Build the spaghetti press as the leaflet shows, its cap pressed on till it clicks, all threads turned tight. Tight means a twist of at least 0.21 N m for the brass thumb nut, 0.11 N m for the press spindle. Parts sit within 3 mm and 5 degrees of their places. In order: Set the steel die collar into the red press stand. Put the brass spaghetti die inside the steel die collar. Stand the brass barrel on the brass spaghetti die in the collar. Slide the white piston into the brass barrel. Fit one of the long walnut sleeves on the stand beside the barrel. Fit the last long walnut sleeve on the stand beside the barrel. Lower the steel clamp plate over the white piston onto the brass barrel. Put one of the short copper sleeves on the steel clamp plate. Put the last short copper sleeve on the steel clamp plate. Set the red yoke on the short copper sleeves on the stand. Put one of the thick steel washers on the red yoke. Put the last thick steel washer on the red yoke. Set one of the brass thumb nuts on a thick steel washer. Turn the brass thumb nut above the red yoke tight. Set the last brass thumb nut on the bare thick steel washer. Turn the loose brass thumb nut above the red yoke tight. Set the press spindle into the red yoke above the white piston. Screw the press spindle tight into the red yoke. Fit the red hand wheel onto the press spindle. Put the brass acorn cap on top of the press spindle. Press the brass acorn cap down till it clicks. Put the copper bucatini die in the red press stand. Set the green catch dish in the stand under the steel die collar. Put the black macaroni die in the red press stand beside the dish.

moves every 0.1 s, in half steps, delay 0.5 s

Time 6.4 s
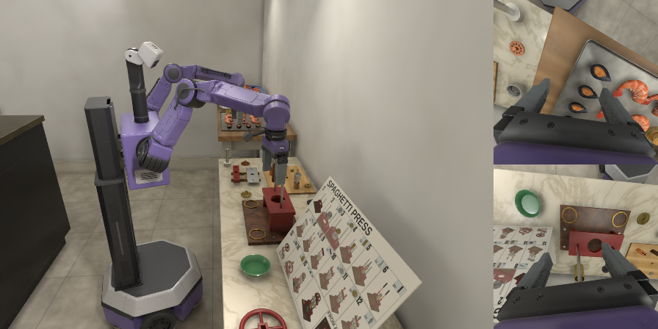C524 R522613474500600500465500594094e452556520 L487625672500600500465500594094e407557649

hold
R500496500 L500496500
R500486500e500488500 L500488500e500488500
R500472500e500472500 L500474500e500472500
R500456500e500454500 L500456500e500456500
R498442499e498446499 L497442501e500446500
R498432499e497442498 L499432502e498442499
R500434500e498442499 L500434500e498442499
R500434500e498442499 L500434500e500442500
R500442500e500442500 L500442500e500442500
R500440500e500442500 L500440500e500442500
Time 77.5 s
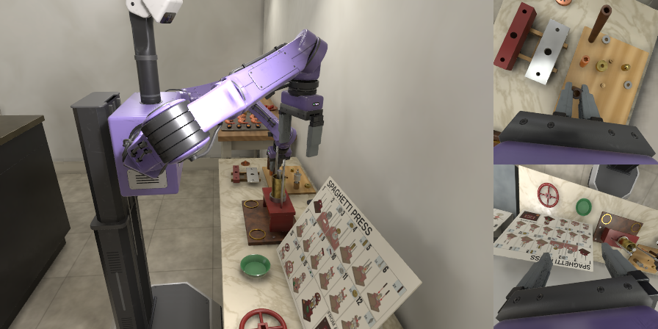C524 R531569425500600500449500586094e470542374 L532650569488590542596500527016e480566595

L501370491e480436497
L506366480e486434484
L511374460502504501500e497436467
L517386435502514501500e509442451
L522404412502522501500e519452439
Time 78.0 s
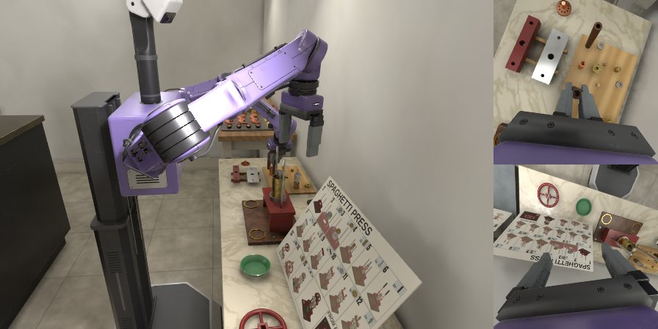C524 R531569425500600500449500586094e470542374 L532636569489590542596500527016e477559597

L526424394500528500500e529462426
L529440382500528500500e533472417
L531450375500528500500e536480409
L529452374500528500500e533484405
L524454371500528500500e527486404
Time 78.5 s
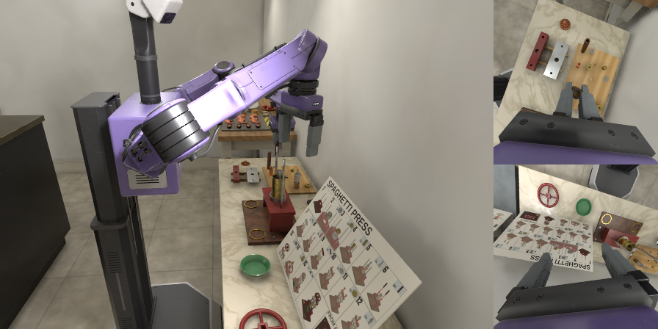C524 R531568425500600500449500586094e470542375 L534612560491590543598500522016e477547591

L517452371498528499500e523486403
L511452370498528499500e516486404
L502450372498528499500e509486407
L492450373500530500500e503486405
L482450373500530500500e496486408
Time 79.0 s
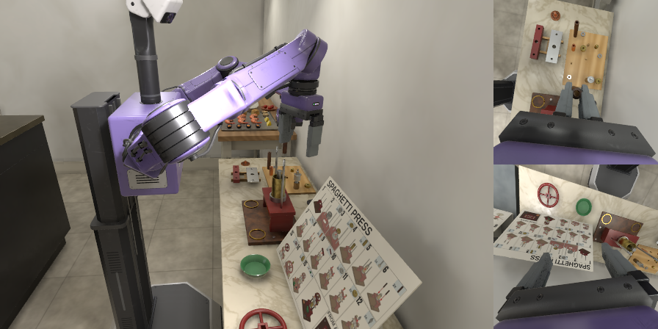C524 R531569425500600500449500586094e470542375 L540600534499590544600500501016e483542573

L474450375500528500500e491486409
L467450376498528499500e485484411
L463450378498528499500e481486410
L461452381500528500500e477490412
L463454390500524500500e474494413
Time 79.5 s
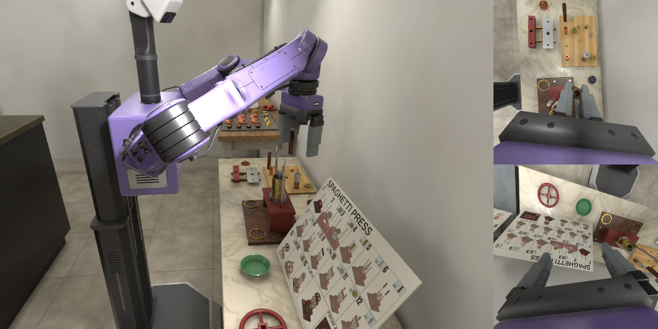C524 R531569425500600500449500586094e470542374 L540591511507590543599500483016e485540554

L468468407500520500500e479500428
L476488433500516500500e490508451
L487504461e499514476
L493510481
hold
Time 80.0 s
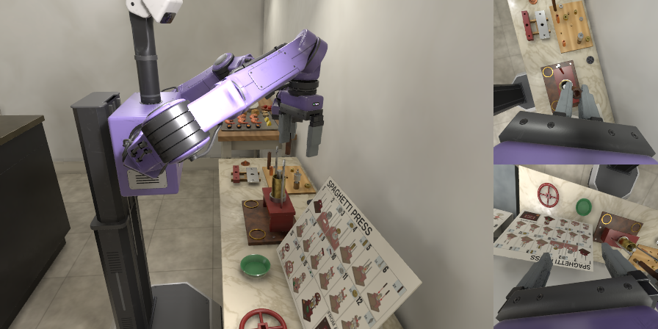C524 R531568425500600500449500586094e470542375 L534582487515590541594500465016e482537536

hold
hold
L500500500
hold
hold
